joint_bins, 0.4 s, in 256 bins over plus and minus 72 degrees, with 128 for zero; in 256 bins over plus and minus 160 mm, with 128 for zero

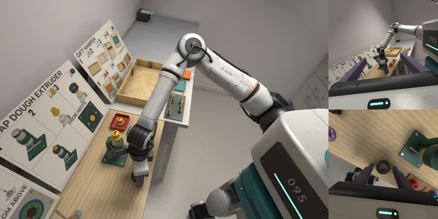R joints -63 145 41 102 -73 55 51, 460 -223 21, 0 0 -100, 3 -100 0, 74. L joints 11 61 8 136 129 -49 138, 347 101 348, 22 -97 -7, -97 -21 -10, 128. Torso joints 367. Base. Camera 497 73 721, -21 -65 -73, -98 19 12

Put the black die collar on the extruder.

127 128 128 128 128 127 128 69 128 128 128 128 128 128 128 255 128 128 128 128
